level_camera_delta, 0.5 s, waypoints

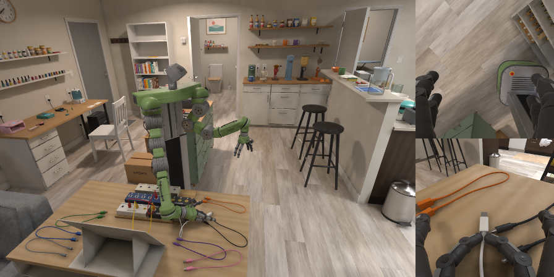R -43 968 1026, 78 47 41, 46 0 -89, 126, tips 18 -84 142, 18 82 143, -18 6 145, -18 -11 146. L 249 872 1573, 0 100 0, -79 0 -61, 126, tips 18 74 147, 18 -74 147, -18 -74 147, -18 74 147. Base. Camera 1775, -2 43 90, 100 4 0

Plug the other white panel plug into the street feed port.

R500480500500500500500i500500500m500494497r498513493 L500500500 B500500500
